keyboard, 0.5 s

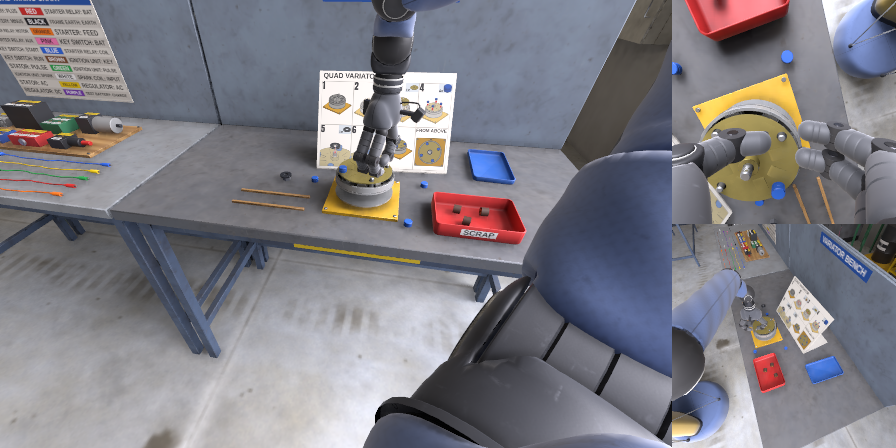R 101 352 644, -2 100 -3, -55 -4 -83, 25, tips 0 -25 159, 15 23 160, -15 23 160. Base. Head -43 39. Camera 483, 0 63 78, 100 0 0

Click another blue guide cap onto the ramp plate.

> d64 f56 s46 i2 x1
